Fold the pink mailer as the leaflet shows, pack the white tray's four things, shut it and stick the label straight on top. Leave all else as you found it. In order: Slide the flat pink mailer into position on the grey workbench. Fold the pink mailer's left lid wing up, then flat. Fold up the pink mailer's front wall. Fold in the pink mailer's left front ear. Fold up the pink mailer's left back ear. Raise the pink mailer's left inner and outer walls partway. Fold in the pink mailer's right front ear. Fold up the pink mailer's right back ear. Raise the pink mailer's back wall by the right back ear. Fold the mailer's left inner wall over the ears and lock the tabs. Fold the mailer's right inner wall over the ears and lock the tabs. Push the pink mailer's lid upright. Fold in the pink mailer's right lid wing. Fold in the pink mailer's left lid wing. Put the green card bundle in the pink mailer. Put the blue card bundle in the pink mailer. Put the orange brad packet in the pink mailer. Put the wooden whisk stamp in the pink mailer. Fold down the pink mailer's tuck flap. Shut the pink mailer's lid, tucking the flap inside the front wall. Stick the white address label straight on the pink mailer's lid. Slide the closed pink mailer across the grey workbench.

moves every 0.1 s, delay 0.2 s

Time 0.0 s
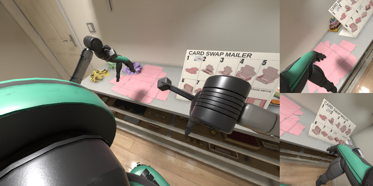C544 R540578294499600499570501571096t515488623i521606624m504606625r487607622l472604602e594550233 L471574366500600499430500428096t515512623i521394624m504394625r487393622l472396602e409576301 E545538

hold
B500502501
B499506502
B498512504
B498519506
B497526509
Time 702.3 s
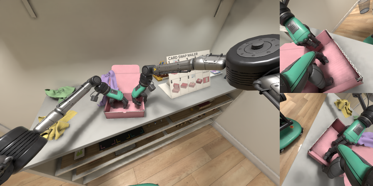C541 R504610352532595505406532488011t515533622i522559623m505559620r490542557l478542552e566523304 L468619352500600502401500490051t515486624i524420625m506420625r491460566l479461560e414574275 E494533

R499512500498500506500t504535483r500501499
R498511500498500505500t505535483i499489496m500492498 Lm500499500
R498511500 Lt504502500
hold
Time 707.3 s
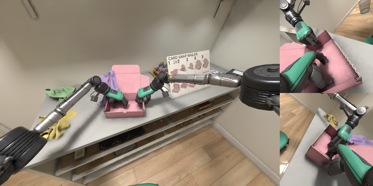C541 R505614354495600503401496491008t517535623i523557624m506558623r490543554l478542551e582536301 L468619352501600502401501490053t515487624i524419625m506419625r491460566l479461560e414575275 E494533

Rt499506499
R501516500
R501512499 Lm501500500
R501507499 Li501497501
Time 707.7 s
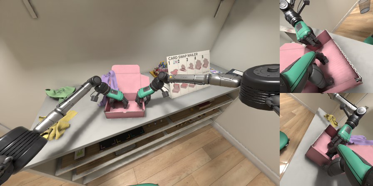C541 R505614354495600503401496490008t516534624i523557625m506559624r490543553l478542551e582536301 L468619352500600502401500490053t515487625i524418625m506419625r491460566l479461560e414574275 E494533

R500502500497500498500 Lt501502500
R499498500498500497500t500507498i500498500m500498500 Li500498501
R498495500498500497500i500498499
R497493501499500498500t501507498i500497499 Lm499500500
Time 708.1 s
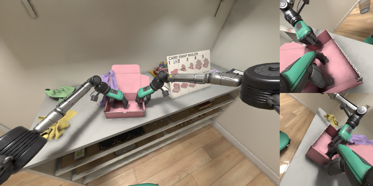C541 R505613352498600501400498491008t515535624i523558625m506558624r490544555l478542551e582535300 L468619351501600501401501490053t516488624i525419626m507420625r491460566l479461560e414574274 E494533

R498494501
R498497501i499497499 Lt499502500i499498500
Rt501508498
Lt499501501i499499500
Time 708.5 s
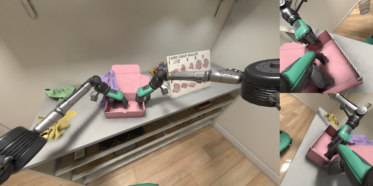C541 R505611352500600500400500491007t515535624i523557625m506557624r490544556l478542551e581533301 L468619351501600501401501490054t516488624i524419626m506419625r491460566l479461560e414574274 E494533

Rt500496500i500502500m499502500
Ri499502500
Rt501497500
Rt500496500i500502500m499502500 Lt499501500
Rt499495500i500502500m499502500 Li499500500
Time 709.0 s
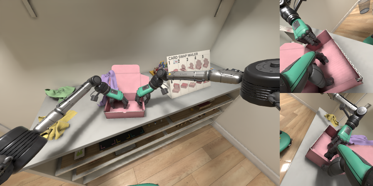C541 R505611352500600500400500491012t515531624i523558625m505559624r490544556l478542551e581533301 L468619351500600501401500490053t515487625i524419625m506420625r491460566l479461560e414574275 E494533

Rt499494501i499502500 Lt499501500
Rt498493500i499502500m500502500 Lt499500500
Rt499494500i499502500m500502500 Lm501500500
Rt499496500i499502500m500502500 Li499501501
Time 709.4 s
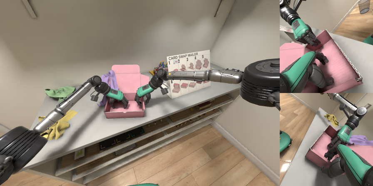C541 R505611352500600500400500491020t515526625i522561625m504561624r490544556l478542551e581533301 L468619351500600501401500490053t515487625i524419625m506420625r491460566l479461560e414574275 E494533

Ri499503500m500503500
hold
Ri500503501m500503501
Rt500501500i500503501m500503501 Lt499499500
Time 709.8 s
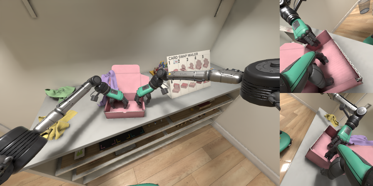C541 R505611352500600500400500491028t514521625i521564625m504564624r490544556l478542551e581533301 L468619351501600501401501490053t515488625i524419626m507420625r491460566l479461560e414574275 E494533

Ri500503501m500503501
Ri500502500m500503500 Li499501500
R500502502i500502500m500503500
Ri500502500m500503500 Li500502500
Ri500502500 Lt499498500
Ri500502500
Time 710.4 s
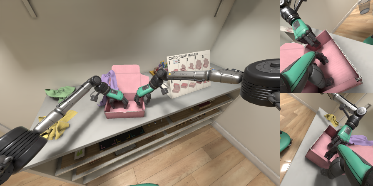C541 R505611352500600500400500491033t514521625i521569626m504570625r490544556l478542551e581533301 L468619351501600501401501490053t515488624i524419625m507420625r491460566l479461560e414574275 E494533

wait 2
R500490502
R500477502 Lt499497500i499503500
R501468502
R503467501
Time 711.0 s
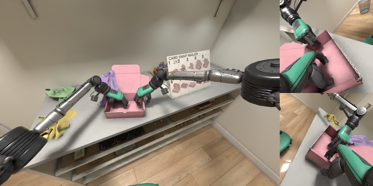C541 R505608352500600500400500490034t514521625i521571626m504571625r490544556l478542551e582531300 L468619351501600501401501490053t515488624i524419625m507420625r491460566l479461560e414574274 E494533

R507468500
R510472499 Lt499497500
R508484499 Li499504500
R503495500 Lt499496500
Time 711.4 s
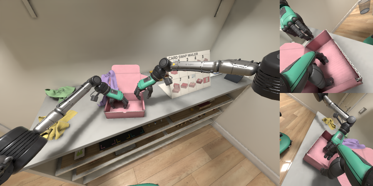C541 R507594352500600501400500491034t514521625i521571626m504571625r490544556l478542551e586524298 L468619351501600501401501490053t515488624i524419625m507420625r491460566l479461560e414574275 E494533

Lm499500500
hold
R500501503i500501500
Rt500496500i500506501m500502500r500499501
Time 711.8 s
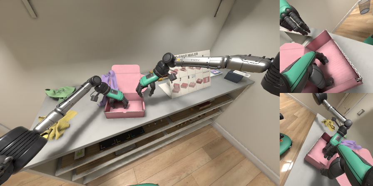C541 R509591351500600500400500491034t514521625i521571626m504571625r490544556l478542551e587523297 L468619351501600501401501490053t515488624i524419625m506420625r491460566l479461560e414574275 E494533

Rt500486502i500517502m500511502r500493509l502496504 Lt499495500i500505500
R499502502t501475501i500523501m500519503r499501543l504493524
Rt502474498i500526497m500523501r497539564l501511549
Rt501481496m500523498r498568551l494551550
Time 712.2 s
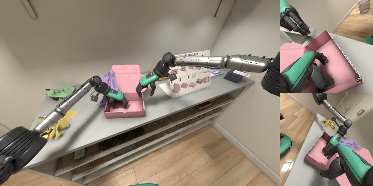C541 R509591351500600500400500491063t514507626i521588628m504582627r489535572l480536559e587523297 L468619351500600501401501490053t515488624i524419625m506420625r491460566l479461560e414574275 E494533

Ri500510497m500516497r498561519l492564526
Rt500495499l495546501 Lt499494500
Ri500501500r500510498l497521493
Ri500499501m500501500l499510495
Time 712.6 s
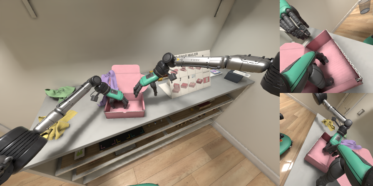C541 R509591351500600500400500491096t515488623i521606624m504605625r487604622l473595607e587523297 L468619351500600501401501489053t515488624i524419625m506420625r491460566l479461560e414574275 E494533

Ri500500501l499504498 Li499506500
Rt500501500i500498501m500499500r500499500l500502499
R505493494500503500500t500506501i500490501m500493500r500494500l500496502 Lt499493500
R513480480500508500500t500511501i500488501m500488500r500488500l500492504
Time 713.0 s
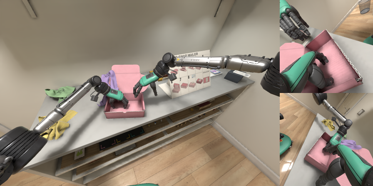C541 R509591351500600500400500491096t515488623i521605625m504606625r487607622l472604602e587523297 L468619351500600501401501489053t515488624i524419625m506420625r491460566l479461560e414574275 E494533

R520470470500512500500t500515501i500488500m500487500r500488500e535473470
R522468467499514500500t500507501i500501500m500499500l500495502 Li499507500
R521469468499514500500t500514501i500494500m500497500r500493500l501493503 Lt498493500
R520470468499513500500t500503500i500497500m500496500r500498500
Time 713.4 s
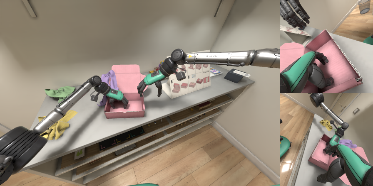C541 R516581340500600501400500506076t515502624i521592626m504594625r487593622l472596606e600514286 L468619351500600501401500489053t515487624i524419625m506420625r491460566l479461560e414574275 E494533

R515477477499510500500t500502499r500497500
R507489490t500501500i500499500m500499500 Li499507500
Rt501519499i500490500m500495500
Rt500499500i500499500m500498500 Lt499492500
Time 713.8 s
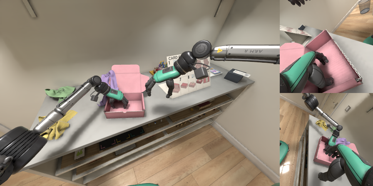C541 R522571330499600501402499520068t515507624i521589626m504590625r487589622l473590609e610511275 L468619351500600501401500489053t514487625i523419625m506420625r491460566l479461560e414574275 E494533

hold
Lt499492500i499508500
hold
R500500503
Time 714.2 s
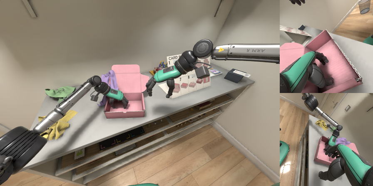C541 R522571330500600500402500519066t515507625i521587626m504588625r487589622l473590609e610511275 L468619351500600501401500489053t515487625i524419626m506420625r491460566l479461560e414574275 E494533

Li500508499
hold
Lt499492499
hold
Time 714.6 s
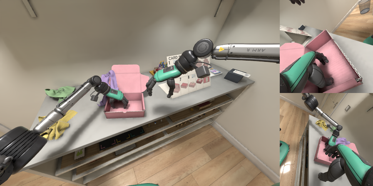C541 R522571330500600500402500519067t515506624i521588626m504588625r487589622l473590609e610511275 L468619351500600501401500489051t515487625i524421625m506420625r491460566l479461560e414574275 E494533

Lt499492499
R497500503500500501500 Li499505500
R490498504501499503500 Lm501500501
R481494506503497507500 Li499504500
R471489508506496511500
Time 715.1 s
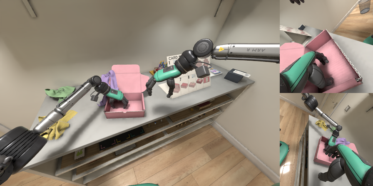C541 R521570330498600501402498519067t515506624i521588626m504588625r487589622l473590609e609511275 L468619351500600501401500489051t515487624i524421625m506420625r491460566l479461560e414574275 E494533

R463484509508496515500
R456478509510496519500e492504511 Li499504500
R450472511511497522500e490504513 Li499503500
R446465513512498524500e488507516
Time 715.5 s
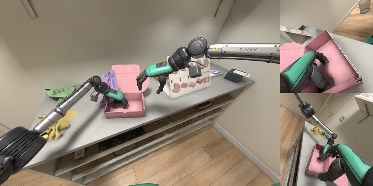C541 R506563333478597511404476512067t515506624i521588626m504588625r487589622l473590609e607513279 L468619351500600501401500489051t515487624i524421625m506420625r491460566l479461560e414574274 E494533

R446460515513501527500e489511516 Lm501500500
R449455517513505529500e488515517
R455451520513509529500e487518518 Li499502500
R463450524511513528500e485519518
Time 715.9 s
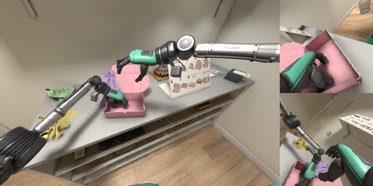C541 R483546339446579527419442505067t515506624i521588626m504588625r487589622l473590609e602516285 L468619351500600501401500489051t515487624i524421625m507420625r491460566l479461560e414574274 E494533

R472451528509518527500e485522518 Le500505498
R483458533505523525500e485526517 Lm500499501
R496468537500527521500e483527516
R507481538496529516500e484530514 Li499502501m499500501
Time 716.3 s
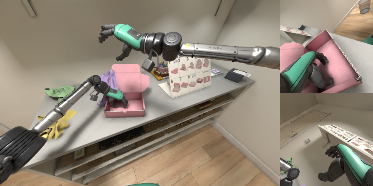C541 R470525350431551551447416513067t515506624i521588626m504588625r487589622l473590609e595523292 L468618351500600501401500490051t515486624i524421625m507420625r491460566l479461560e414574274 E494533

R515496538491530511500e483533513 Lt499493500
R521510535486530506500e483533511 Li500501501
R525524530481528501500e483532508
R527534522478525496500e484531506 Lm500499500
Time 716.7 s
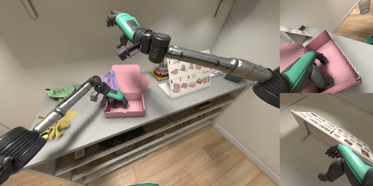C541 R476521364448548571472412540067t515506624i521588626m504588625r487589622l473590609e588535298 L468618351501600501401501490050t515486624i523421626m506420626r491460566l479461560e414574275 E494533

R527542513476521493500e485529504 Lt499494500
R525547505474516491500e486528502 Li500500499
R523546498474512490500e487525500 Lt499495500
R520544492475509490500e489522500
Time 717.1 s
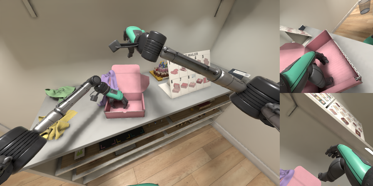C541 R488537369474574562483433572067t515506624i521588626m504588625r487589622l473590609e582547299 L468619351501600501401501490050t515485625i524421626m506419625r491460566l479461560e414574275 E494533

R517540488477505490500e490520499
R514534487480503491500e491517499 Lt499496500i500500501
R511526488483501492500e493513498
R508520490487500494500e494509499 Li500499501
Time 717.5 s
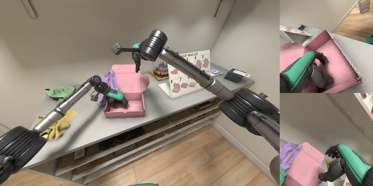C541 R496554363489592537482462591067t515506624i521588626m504588625r487589622l473590609e579556299 L468619351500600501401500490051t515486625i524421625m506419625r491460566l479461560e414574275 E494533

R505513494491500496500e496506499
Lt499497499
R500503502
Lm499500500
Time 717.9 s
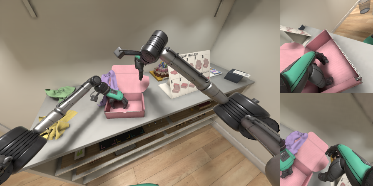C541 R498560359495597524480475595067t515506624i521588626m504588625r487589622l473590609e577559298 L468619351500600501401500490051t515485624i524421625m506419625r491460566l479461560e414574275 E494533

Lt499497500i500498500
hold
L498513500
L497508499499501501500t499498501m500500501
L496503499i500498501
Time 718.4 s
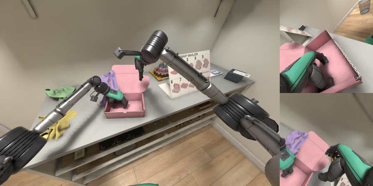C541 R498560359495597524480475595067t515506624i521588626m504588625r487589622l473590609e577559298 L468619351501600501401501490051t515486624i524420625m506419625r491460566l479461560e414574275 E494533

L498498499
L500495498500496501500t499501500m501502500
L502495497500490501500t500502500i500501500
L502498497500485500500t501503500
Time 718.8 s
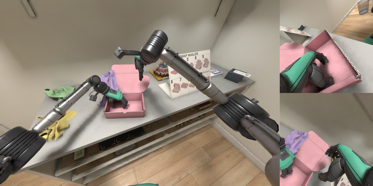C541 R498560358495597524480476595067t515506624i521588626m504588625r487589622l473590609e577559297 L467618350500600500401500490050t514484625i524418626m506419626r491460566l479461560e413574273 E494533

L501500498500483500500
L501501498500482500500
L502500497500482500500
R499501506 L502500497500482500500
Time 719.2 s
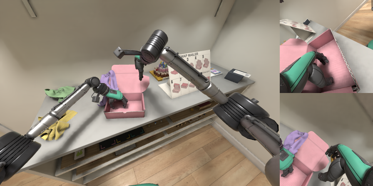C541 R498560358495597524480476595067t515506624i521588626m504588625r487589622l473590609e577559297 L468617349499600500405499469052t515486625i524419626m506420626r491460566l479461560e409576269 E494533

R497503517 L501500497501483500500
R494505530 L501501498501483500500
R492507541 L501501498500483500500
R491507548 L501500498500483500500
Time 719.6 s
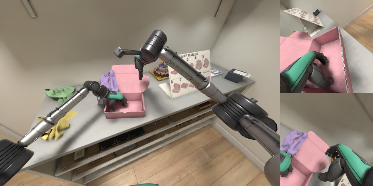C541 R498561363495597524480476595067t515506624i521588626m504588625r487589622l473590609e574558299 L468617348500600500416500446052t515487625i524419626m506420626r491460566l479461560e406579264 E494533

R491507551500500500500 L502500497500482500500e495502494
R491508551 L502500497500482500500
R491510550 L501500497500483500500
R492512544 L501500498500483500500
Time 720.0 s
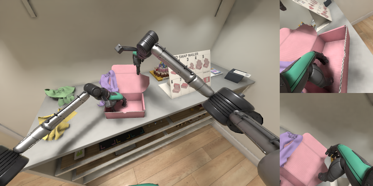C541 R494564383496597522480477595067t515506624i521588626m504588625r487589622l473590609e563554302 L469617347500600500432500426052t515487625i524419626m506420626r491460566l479461560e404580262 E494533

R493513537 L501501498500482500500
R495515525501500501500 L502503498500486500500
R497516513 L501508498
R499518504 L500513499
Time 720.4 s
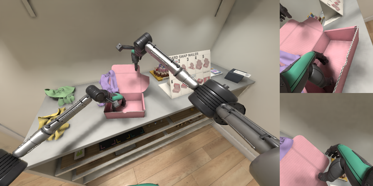C541 R491569400496597522480477595067t515506624i521588626m504588625r487589622l473590609e551549303 L470617346500600500453500412052t515487625i524419626m506420626r491460566l479461560e405582260 E494533

R500519500 L500514499500500501500
R500516499 L499517499m500499500
R500510501 L499517499t500499500
Li500499500
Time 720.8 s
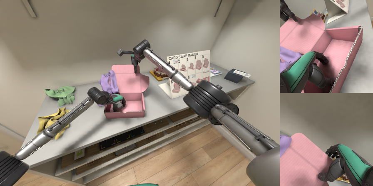C541 R490576402495597523480477595067t515506624i521588626m504588625r487589622l473590609e551553303 L470619347500600501456501410052t515487624i523420626m506420625r491460566l479461560e406583260 E494533

hold
Li500499500
R500497496e508499501 Lt501498500
R501490486500499500500 Lt501497500i501499500m500499500
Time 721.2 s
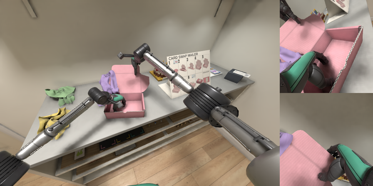C541 R490578401495597523480476595067t515506624i521588626m504588625r487589622l473590609e551553303 L470619347500600501456501410053t515488624i523420625m506420625r491460566l479461560e406583261 E494533

R502485477
R502481474 Li501498500
R502481472
R501483471i501497500 Lt501496501
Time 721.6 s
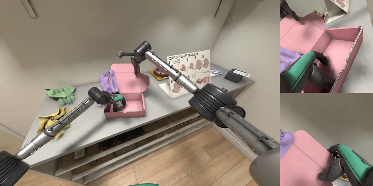C541 R491572394494597524480475595068t515506624i521590625m504588625r487589622l473590609e559555303 L470619347500600501456501410053t515488624i524420625m506420625r491460566l479461560e406583260 E494533

R501485470
R502486470
R502488469i500498500
R501491468i500498500e514500497 Lt501496501m499499501
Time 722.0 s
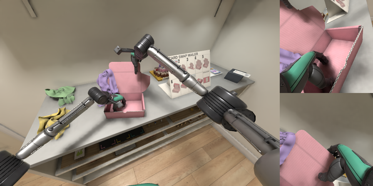C541 R492565381494597524480475595068t515506624i521589625m504588625r487589622l473590609e565557302 L470619347500600500456500410053t515488624i524420625m507420625r491460566l479461560e406583261 E494533

R502494466500500500500 Li500499501
R505497466503500500500
R506501466505500500500i499499500 Lt501496500m500499501
R506504466506500501500
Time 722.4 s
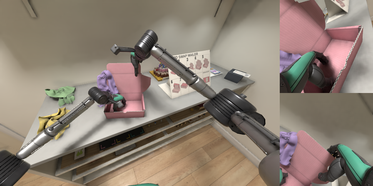C541 R493561367494597525480474595067t515506624i522587625m504588625r487589622l473590609e572559300 L470619347500600500456500410053t515487625i524420625m506420625r491460566l479461560e406583261 E494533

R505508466507500502500
R506511466509500502500 Lt501495500
R505514468509500502500e521512485
R504515472508500501500i500499500 Li500498500
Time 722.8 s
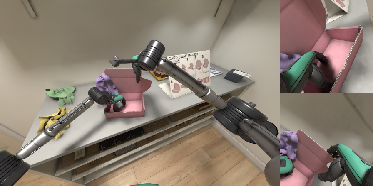C541 R496562352492593535481464591067t515506624i521587625m504588625r487589622l473590609e581565295 L470619347500600501455500410053t515487625i524420626m506420625r491460566l479461560e406583261 E494533

R502512481506500501500i500500501
R501507492
Ri500499500
R499502503 Li500499500
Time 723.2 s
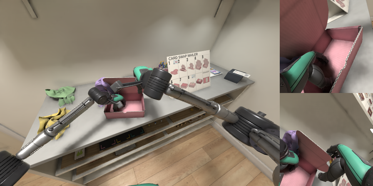C541 R497567341490588546482453586068t515506624i521589626m504588625r487589622l473590609e586568290 L470619347500600501456500410053t515487625i524419625m506419625r491460566l479461560e406583261 E494533

Ri500498499 Lt501495499
Ri500498500 Lm501499500
R499498510498499499500
R497494519495499499500i500498500 Lt502494500
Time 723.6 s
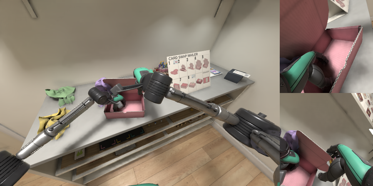C541 R497567341490588546482453586068t515506624i521589625m504588625r487589622l473590609e586568290 L470619347500600501455500410053t515488624i524420625m506420625r491460566l479461560e406583261 E494533

R496490528493500499500i500498500
R495489532493500499500 Lm500500501
R495491534493500498500
R495493534492500498500
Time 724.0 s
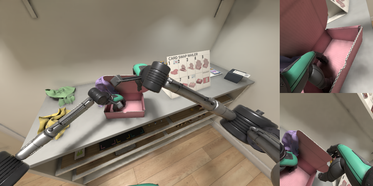C541 R496564349491591540481460589067t515506624i521587625m504588625r487589622l473590609e581565294 L470619347500600501456501410053t515487624i524419625m507419625r491460566l479461560e406583260 E494533

R495496535492500499500i500501500 Lt502493501
R495497535493500499500e484486511 Li499499501
R495500535495500499500
R495503535496500499500
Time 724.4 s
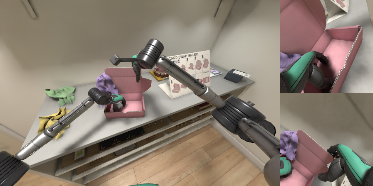C541 R494561361493596529480470593067t515506624i521587625m504588625r487589622l473590609e574560299 L470619347500600501455501410053t515487624i524419625m506419625r491460566l479461560e406583261 E494533

R496505532
R496506529499500500500
R498504520499501500500
R499503510
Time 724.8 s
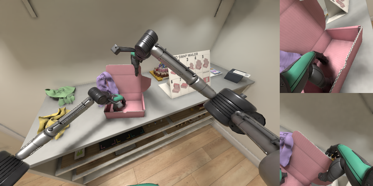C541 R492562373495597524479476595067t515506624i521588625m504588625r487589622l473590609e568556302 L470619347500600501455501411053t515487625i524420626m506419626r491460566l479461560e406583261 E494533

hold
R500502503 Li500499500
Lt502493500
R508500502
